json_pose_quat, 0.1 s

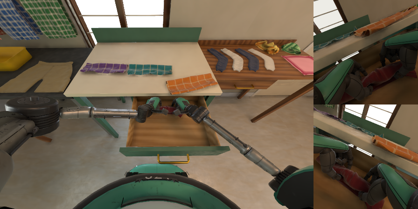R 496 -107 728, 18 33 -93, 97 10 23, 23, tips 15 18 124, 15 69 125, 6 44 75, -10 40 66, -21 39 60. L 502 -23 727, 18 -34 -92, -97 10 -23, 21, tips 16 -20 124, 15 -69 125, 7 -44 74, -10 -40 66, -22 -39 60. Base. Head 0 48. Camera 127 0 1294, 58 0 -82, 0 -100 0
{"right": {"position": [0.496, -0.107, 0.728], "rotation": [0.040, -0.645, -0.739, -0.187], "gripper": 0.023, "thumb": [0.015, 0.018, 0.124], "index": [0.015, 0.069, 0.125], "middle": [0.006, 0.044, 0.075], "ring": [-0.010, 0.040, 0.066], "little": [-0.021, 0.039, 0.060]}, "left": {"position": [0.502, -0.023, 0.727], "rotation": [0.042, 0.643, -0.741, 0.190], "gripper": 0.021, "thumb": [0.016, -0.020, 0.124], "index": [0.015, -0.069, 0.125], "middle": [0.007, -0.044, 0.074], "ring": [-0.010, -0.040, 0.066], "little": [-0.022, -0.039, 0.060]}, "base": [0.000, 0.000, 0.000], "head": [0.001, 0.839]}

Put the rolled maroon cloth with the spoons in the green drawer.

{"right": {"position": [0.497, -0.107, 0.729], "gripper": 0.035, "thumb": [0.015, 0.010, 0.123], "index": [0.015, 0.080, 0.125], "middle": [0.006, 0.043, 0.075]}, "left": {"position": [0.502, -0.023, 0.728], "gripper": 0.040, "thumb": [0.015, -0.002, 0.123], "index": [0.015, -0.080, 0.125], "middle": [0.007, -0.043, 0.074], "ring": [-0.010, -0.041, 0.066], "little": [-0.021, -0.039, 0.060]}}
